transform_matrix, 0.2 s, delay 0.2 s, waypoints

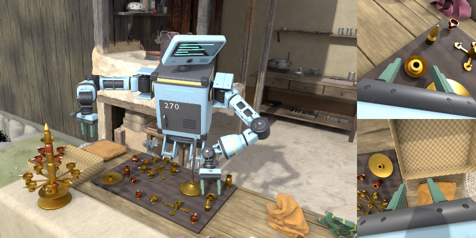R 428 -440 237, 0 0 -100, -20 -98 0, 50. L 486 281 44, 70 22 -68, 30 -95 -1, 72. Base. Camera 1765 412 900, -91 -23 -34, -26 96 5
right matrix: 0.979 -0.202 0.001 0.428 -0.202 -0.979 0.004 -0.440 0.000 -0.004 -1.000 0.237; gripper: 0.050
left matrix: 0.653 0.301 0.695 0.486 0.201 -0.954 0.224 0.281 0.731 -0.007 -0.683 0.044; gripper: 0.072
base: 0.000 0.000 0.000

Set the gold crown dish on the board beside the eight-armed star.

right matrix: 0.982 -0.189 0.004 0.429 -0.189 -0.982 0.002 -0.440 0.003 -0.003 -1.000 0.237
left matrix: 0.652 0.301 0.696 0.493 0.201 -0.954 0.224 0.284 0.731 -0.007 -0.683 0.033
